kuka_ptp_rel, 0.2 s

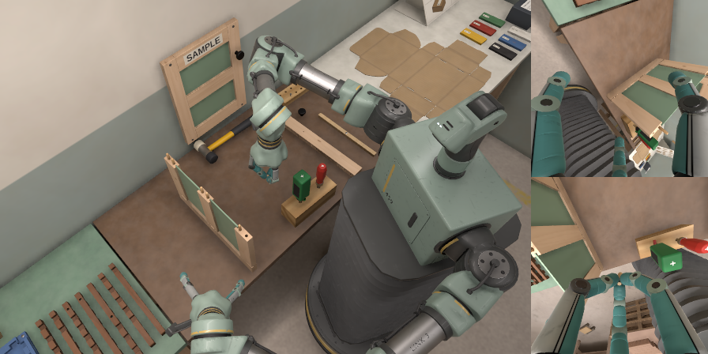R joints 104 53 -80 129 -116 124 60, 375 -227 303, 6 1 -100, -91 42 -5, 3, tips 0 -9 146, 9 5 146, -8 5 146. L joints 86 24 -78 68 -97 87 -39, 612 27 238, 0 -59 -81, 57 -67 49, 142, tips 0 82 147, 72 -42 146, -72 -42 146. Torso joints 390. Base. Camera 539 349 1233, -14 -52 -84, -95 31 -3

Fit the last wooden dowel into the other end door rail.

R: PTP_REL {A1 -0.31, A2 -7.91, A3 -1.73, A4 -7.81, A5 -1.15, A6 -2.24, A7 -5.65}
R: GRIP(0.0)
R: SET_index({index_x -0.3, index_y -0.2, index_z -1.1})
R: SET_middle({middle_x 1.1, middle_y -1.0, middle_z -1.0})
L: PTP_REL {A1 0.01, A2 0.03, A3 0.01, A4 0.11, A5 -0.02, A6 -0.02, A7 0.08}
